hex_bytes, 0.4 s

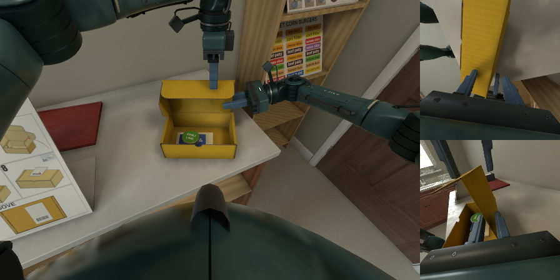R 53 346 449, -98 21 -4, -4 0 100, 23. L 11 254 435, 1 100 -3, 4 3 100, 56. Base. Head 0 50. Camera 473, 0 77 64, 100 0 0

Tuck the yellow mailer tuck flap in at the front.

7CB75A7048017F87F2AB48047F98068167F98037F0800800800800800
